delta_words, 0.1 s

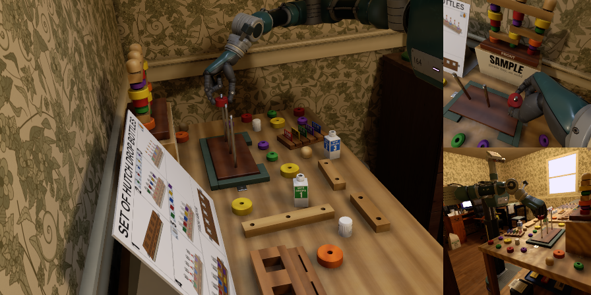R -43 417 1115, 4 91 -40, -99 -2 -14, 18, tips 15 23 124, 15 69 125, 6 45 63, -10 43 56, -22 42 50. Base. Camera 572, -5 45 89, 100 10 0

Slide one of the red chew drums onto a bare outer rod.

R left 1 down 43 tipaway 0 close 15t501513497i502488497m500500500r500500500l500500500
